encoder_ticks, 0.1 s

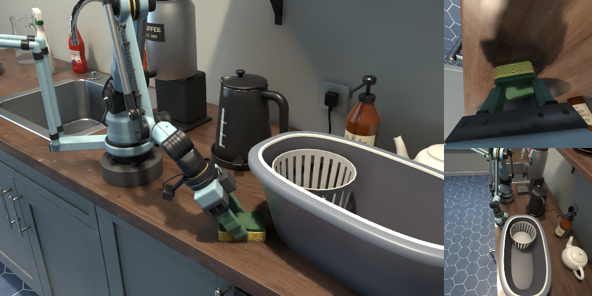R joints -25 25 159 29 74 -63, 280 240 23, 6 54 -84, -99 11 0, 55. Camera 1012 140 572, -89 8 -45, 10 100 -1
1763,2333,3859,2378,2884,1332,55

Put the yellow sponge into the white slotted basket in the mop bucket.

1740,2314,3887,2370,2876,1352,53
